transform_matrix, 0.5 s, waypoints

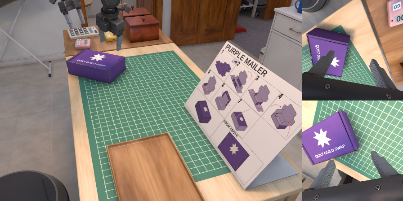R 620 -50 202, 1 22 -97, 44 -88 -20, 80. L 576 277 197, 15 -21 -97, 81 58 0, 80. Base. Camera 259 -1010 624, 41 70 -58, 86 -50 0
right matrix: 0.898 0.439 0.010 0.620 0.426 -0.876 0.224 -0.050 0.107 -0.197 -0.975 0.202; gripper: 0.080
left matrix: -0.565 0.811 0.148 0.576 0.783 0.585 -0.212 0.277 -0.258 -0.004 -0.966 0.197; gripper: 0.080
base: 0.000 0.000 0.000

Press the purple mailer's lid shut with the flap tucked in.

done
